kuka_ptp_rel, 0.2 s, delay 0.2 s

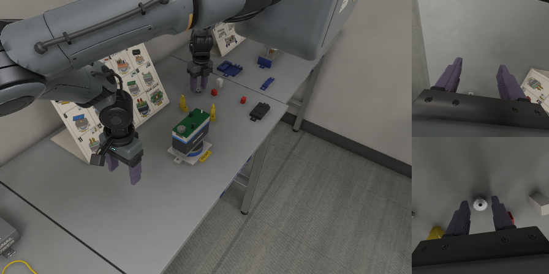R joints 64 35 -127 75 -35 -9 -25, 405 -296 27, 1 0 -100, -38 -92 0, 40. L joints 71 67 -123 124 -49 -32 48, 243 312 173, 0 0 -100, 100 0 0, 65. Torso joints 647. Base. Camera -191 706 858, 34 -64 -69, -84 -54 8

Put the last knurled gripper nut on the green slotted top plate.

R: PTP_REL {A1 -0.66, A2 -0.10, A3 0.77, A4 -0.65, A5 -0.32, A6 0.01, A7 -0.55}
L: PTP_REL {A1 -0.10, A2 -0.02, A3 -0.05, A4 -0.09, A5 0.15, A6 -0.03, A7 -0.11}
